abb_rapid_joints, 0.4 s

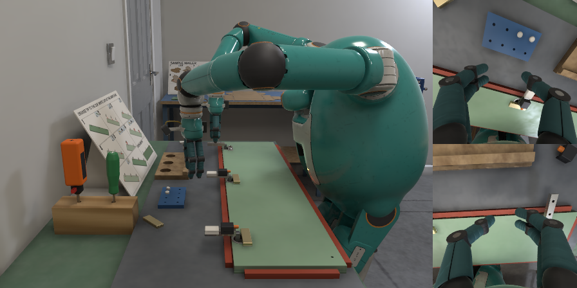R joints 109 65 -104 119 -85 66 -18, 399 -184 116, 1 -3 -100, 1 -100 3, 34, tips 0 -26 145, 12 25 147, -12 25 147. L joints 94 55 -85 100 -87 77 -9, 470 147 109, 0 0 -100, 28 -96 0, 57, tips 0 38 145, 12 -36 147, -12 -36 147. Torso joints 473. Base. Camera 421 1135 461, -2 -96 -27, -100 2 1
T_ROB_R: MoveAbsJ [108.6,64.9,-104.2,119.0,-84.8,65.7,-17.8], vmax, fine, tool0;
T_ROB_R: g_MoveTo 34.1;
T_ROB_R: Set_thumb [0.0,-26.0,145.5];
T_ROB_R: Set_index [11.5,25.1,146.6];
T_ROB_R: Set_middle [-11.5,25.1,146.6];
T_ROB_L: MoveAbsJ [94.3,55.1,-84.5,100.4,-87.4,77.4,-8.8], vmax, fine, tool0;
T_ROB_L: g_MoveTo 56.7;
T_ROB_L: Set_thumb [0.0,37.7,145.4];
T_ROB_L: Set_index [11.5,-36.2,146.8];
T_ROB_L: Set_middle [-11.5,-36.2,146.9];
Set_torso [473.1];
Set_base [0.0,0.0,0.0];

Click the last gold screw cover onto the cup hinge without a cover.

T_ROB_R: MoveAbsJ [108.7,64.9,-104.2,119.1,-84.8,65.8,-17.8], vmax, fine, tool0;
T_ROB_R: g_MoveTo 34.5;
T_ROB_R: Set_thumb [0.0,-26.5,145.4];
T_ROB_R: Set_index [11.5,25.2,146.5];
T_ROB_R: Set_middle [-11.5,25.2,146.5];
T_ROB_L: MoveAbsJ [91.9,60.5,-85.4,88.6,-84.7,76.2,-11.6], vmax, fine, tool0;
T_ROB_L: g_MoveTo 57.3;
T_ROB_L: Set_thumb [0.0,37.9,145.4];
T_ROB_L: Set_index [11.5,-36.6,146.8];
T_ROB_L: Set_middle [-11.5,-36.6,146.9];
Set_base [0.0,0.1,0.0];
